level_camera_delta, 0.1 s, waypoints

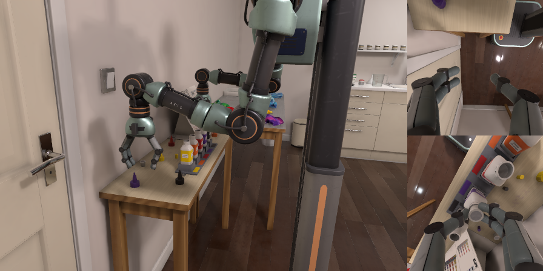R 0 363 1441, 1 100 0, -92 1 -39, 14, tips 0 -17 145, 12 13 146, -12 14 147. L -180 340 835, 0 100 0, 97 0 -25, 56, tips 0 37 145, 12 -36 147, -12 -36 147. Base. Camera 513, 1 28 96, 100 -2 0

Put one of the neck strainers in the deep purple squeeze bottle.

R499501500500500501516t500490500i500512500m500513500 L500500500501499500501t500501500i500500500m500500500 B500500500
